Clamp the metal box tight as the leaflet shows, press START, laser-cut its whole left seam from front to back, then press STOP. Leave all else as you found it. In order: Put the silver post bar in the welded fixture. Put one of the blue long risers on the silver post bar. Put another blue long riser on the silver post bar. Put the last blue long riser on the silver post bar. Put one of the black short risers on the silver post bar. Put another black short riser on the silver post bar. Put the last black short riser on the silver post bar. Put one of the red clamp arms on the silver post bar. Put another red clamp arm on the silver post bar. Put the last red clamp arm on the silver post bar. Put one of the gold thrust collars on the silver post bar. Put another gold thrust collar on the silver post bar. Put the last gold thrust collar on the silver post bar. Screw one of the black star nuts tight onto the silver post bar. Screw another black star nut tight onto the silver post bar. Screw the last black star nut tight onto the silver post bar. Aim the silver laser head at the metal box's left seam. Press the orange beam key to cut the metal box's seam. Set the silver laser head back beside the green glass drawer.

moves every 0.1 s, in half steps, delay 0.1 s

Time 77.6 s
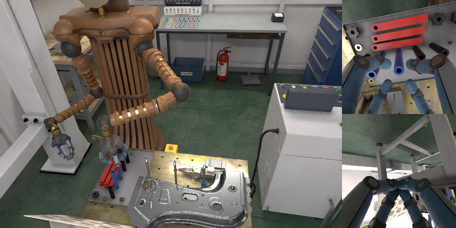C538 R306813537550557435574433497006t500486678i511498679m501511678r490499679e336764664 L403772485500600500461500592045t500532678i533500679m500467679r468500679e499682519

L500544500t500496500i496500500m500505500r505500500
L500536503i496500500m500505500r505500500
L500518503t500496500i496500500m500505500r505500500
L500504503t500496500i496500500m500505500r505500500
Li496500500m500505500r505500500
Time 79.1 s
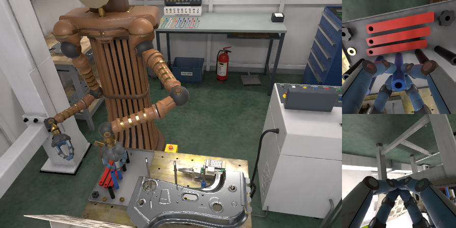C538 R306813537550557435574433497006t500486678i511498679m501511678r490499679e336764664 L403778485500600500461500592018t500519679i520499678m500482679r483500679e499684519

L500414503i483501491e509448492
L500394503e506446492
L499378502e506438492
L500370500e502430491
L499368502e501428493
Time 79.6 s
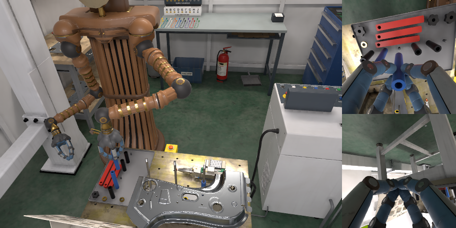C538 R306813537550557435574433497006t500486678i511498679m501511678r490499679e336764664 L403750485500600499461501592018t500519679i520500678m500482679r483500679e502668518

Re501502496 L499368502e499430494
Re502502494 L500368500e497432498
L507370498e497430500
Re494500501 L518372494e505434507
L544384484503504500500e522444517
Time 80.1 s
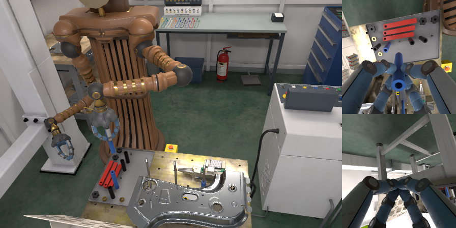C538 R306813537550557435574433497006t500486678i511498679m501511678r490499679e336765664 L404715484500600499461501592018t500519679i520500678m500482679r483500679e503648518

L571402472501510498500e539456528
L597434462500514500500e548474536
L612460456501516498500e559494542
L618480454501518498500e555504541
L618490454500518500500e552508541
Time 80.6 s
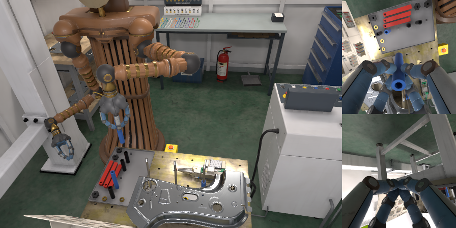C538 R306813537550557435574433497006t500486678i511498679m501511678r490499679e336764664 L428695475500600500472500596018t500519679i520500678m500482679r483500679e518643529

L618494454498518499500e548492543
L618492454500518497500e539470541
L618492454500516497500e531478535
L618492454498516499500e528496530
L616492454498516499500e521504522
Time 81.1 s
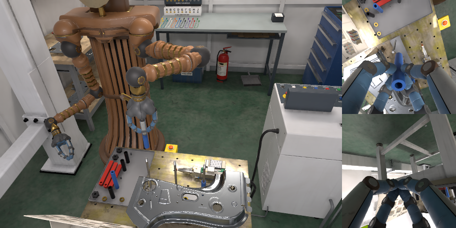C538 R306813537550557435574433497006t500486678i511498679m501511678r490499679e336764664 L461694461499600501489499599018t500519679i520500678m500482679r483500679e529640540

L609492456498516499500e516504518
L591494465498514499500m501517490r517499490e510504510
L570494473498510496500e503498505
L545494482498506496500
L523496490
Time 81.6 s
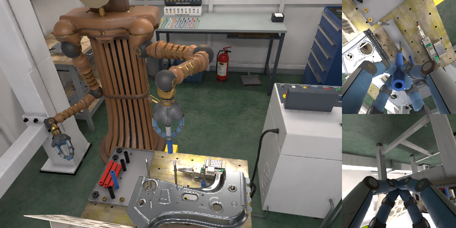C538 R306813537550558435574433497006t500486678i511498679m501511678r490499679e336764664 L487693451499600501502499600018t500519679i520500678m500482678r483500679e532640543

L508498499498502499500
L502498501
L499496502
hold
hold
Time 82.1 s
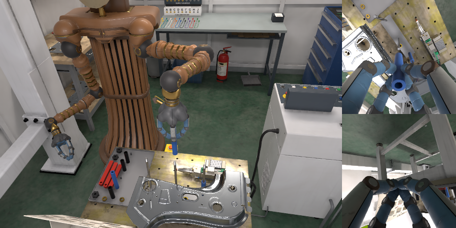C538 R306813537550558435574433497006t500486678i511498679m501511678r490499679e336764664 L489693450500600500503500600018t500519679i520500678m500482678r483500679e532641543

hold
L496496505
L495496503
hold
hold
hold
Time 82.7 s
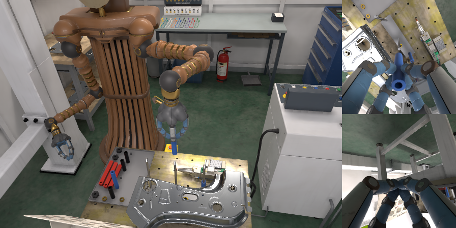C538 R306813537550558435574433497006t500486678i511498679m501511678r490499679e336764664 L489693450500600500503500600018t500519679i520500678m500482678r483500679e532640543

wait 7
L498518506
L497538508
L495548509e506524502
L494546508
L495538506
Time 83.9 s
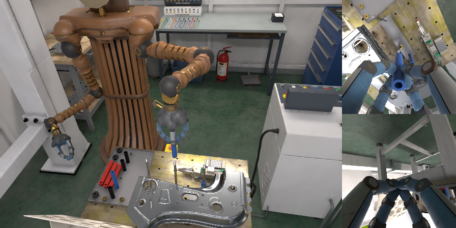C538 R306813537550558435574433497006t500486678i511498679m501511678r490499679e336764664 L489701451500600500503500600018t500519679i520500678m500482678r483500679e534646544

L498526503
L498516503
L498510503
L498508503
L499508502t500488493i484502491r517498490
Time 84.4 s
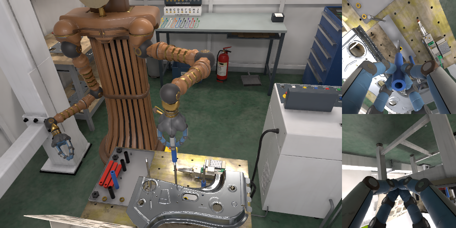C538 R306813537550558435574433497006t500486678i511498679m501511678r490499679e336764664 L488708451500600500503500600018t500519679i520500678m500482678r483500679e534649544

L499512502
L499512502
L498506503
L498500503
hold
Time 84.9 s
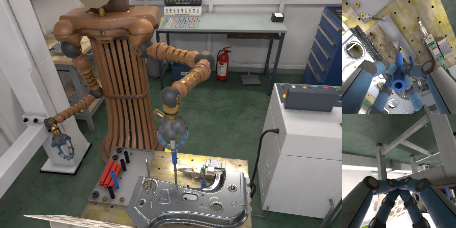C538 R306813537550558435574433497006t500486678i511498679m501511678r490499679e336764664 L488712451500600500503500600018t500519679i520500678m500482678r483500679e534651544

hold
L499524502e497506495
L497552500498500499500t500489494i486501492m500515492r515499491
L496566502492500494500t500490495i487501493m500513493r514499492
L495570503486500486500t500491495i488501494m500512494r513499493
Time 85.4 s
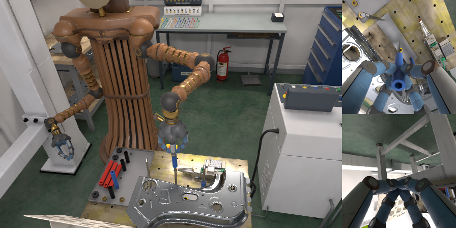C538 R306813537549558435574433497006t500486678i511498679m501511678r490499679e336765664 L488722451502600498503502600018t500519679i520500678m500481679r483500679e535655545

Re500498497 L495572506479500478500t500492495i489502494m500512494r512499493e510524513
Re500496497 L494572508473500476500t500492496i490502495m501511494e512520514
L494572508471500475500t500493496r512499493e508522512
L494574508473500476500t500494497i491502496e502528504
L494574508473500476500
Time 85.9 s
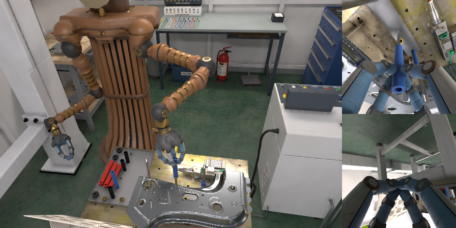C538 R306813537550557435574433497006t500486678i511498679m501511678r490499679e336765664 L488743451523594476506523597019t500518678i520500678m500480680r481499679e537662548

L494574508473500476500i492501496m500512493r512500493
L493574505478502480500
L495576503483502486500i493501497e486544492
L496580502489500491500e485544490
L498582503e485548493
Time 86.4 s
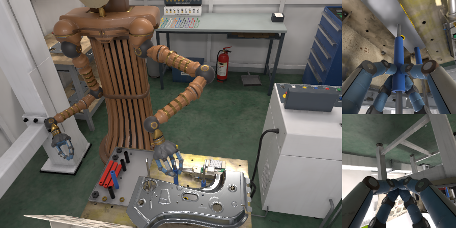C538 R306813537550557435574433497006t500486678i511498679m501511678r490499679e336764664 L487764452537584461511538592020t500518678i519499677m500479680r480499680e535674547

L499572502
L499558502
L498546503t500495498i494501498m498514493r515500493
L499536502
L499520502
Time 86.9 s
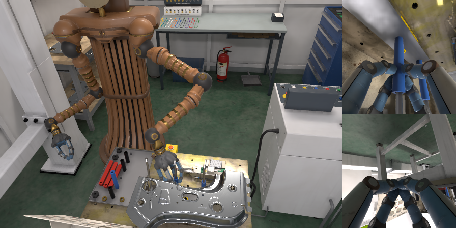C538 R306813537550557435574433497006t500486678i511498679m501511678r490499679e336764664 L487779452537584460511539592020t500518678i519499677m499479680r479498680e532684547

L499516502
hold
Li496501498m501515492r516502491
Li496500499m501514493r515502492
L499510502t500498499i498500499m500507497r507501496
Lt500501500i500501500m499500500r500500501
Li501500500m500499500r499500500
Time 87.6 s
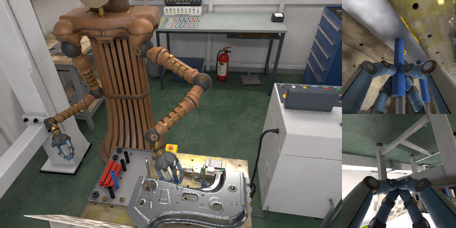C538 R306813537550557435574433497006t500486678i511498679m501511678r490499679e336764663 L487780452537584460511539592022t500519678i519498677m498478680r478498681e532685547

Lt500502500i502501500m500499500r499500500
L498484503502500501500t500502500i503500500m500498500r499500499e501484496
L494458508505500504500t500503499i504500500m500497499r497500499
L490436510505500507500t500509500i510501501m501491499r489501498
L488426511507500508500t500513500i514501501m502489498r485502497
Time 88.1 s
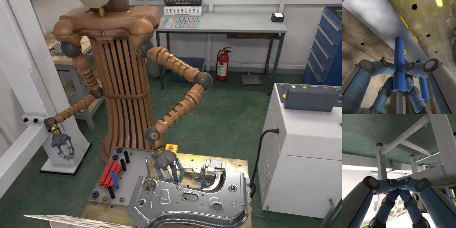C538 R306813537550558435574433497006t500486678i511498679m501511678r490499679e336764664 L486774453535586462510536593031t500524678i524499677m498474680r473498681e534680547

L491420511509500507500t500511501i511501501m502489499r487502497e513454503
L494418508513500510500m501494500r493501499e512450502
L496408505520500516500i502500501m501498501r500501501e508446499
L502392501529500525500m500501500r503500501e509446502
L501378498535498533500r504500501e502448497
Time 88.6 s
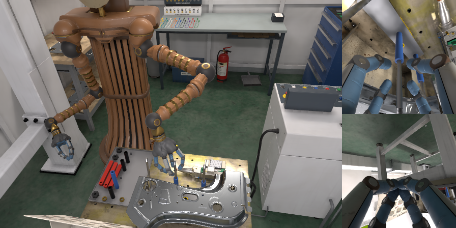C538 R306813537550557435574433497006t500486678i511498679m501511678r490499679e336764664 L484750455522595476507523597051t500535679i535500679m500464679r463500679e537666548

L497372498540498537500e489452481
Re497504500 L465394503532496530500e476464469
L419428512521488519500e467480458
L388462519511484509500e460492453
L376486521503482502500e456494450
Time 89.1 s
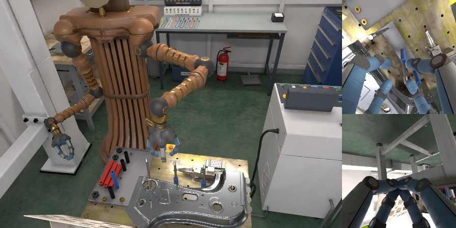C538 R306813537550558435574433497006t500486678i511498679m501511678r490499679e336764664 L469727457500600500496500600050t500535679i535500679m500465679r465500679e532658541

L372498523500480500500e451498449
L372500523500482500500e445502447
L373500522502482501500e441504446
L373500522500482503500e435506446
L373506525499480502500e431512448
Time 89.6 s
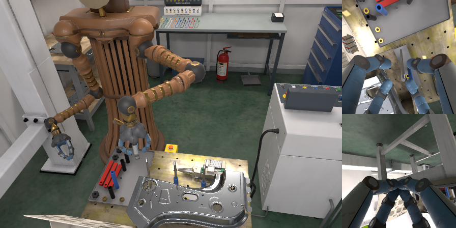C538 R306813537549558435574433497006t500486678i511498679m501511678r490499679e336765664 L434727463500600500478500597050t500535679i535500679m500465679r465500679e516657527

L376516524500480500500e424514448
L383538522500480500500e423522452
L395560519499482502500e427540460
L415586517500488503500e443552472
L440604511e452562483
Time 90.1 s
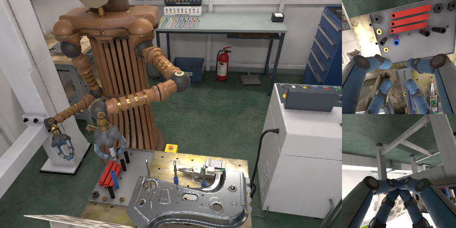C538 R306813537550557435574433497006t500486678i511498679m501511678r490499679e336764664 L404741468501600501461500592050t500535679i535500679m500465679r465500679e497665515

L467608507e469564494
L485596506e486554502
L498576503
L502550501
L502528501
